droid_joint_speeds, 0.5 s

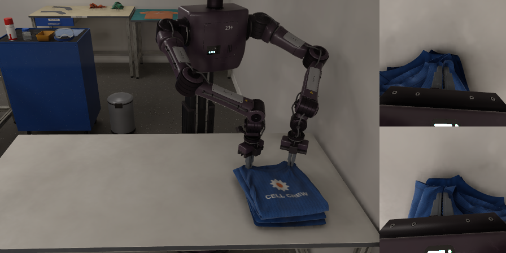R joints 68 3 -103 67 -68 -15 137, 443 28 867, 0 0 -100, -29 96 0, 2. L joints 66 38 -97 78 -64 -14 86, 487 217 866, 0 0 -100, 67 74 0, 2. Torso joints 877. Base. Camera 1480 -631 1753, -81 30 -50, 34 94 1

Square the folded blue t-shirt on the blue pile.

[0.00, 0.02, 0.02, 0.09, -0.03, -0.04, 0.06, 0.98, 0.00, 0.06, 0.01, 0.10, -0.02, -0.02, 0.04, 0.98, 0.000, 0.000, 0.000, 0.000]
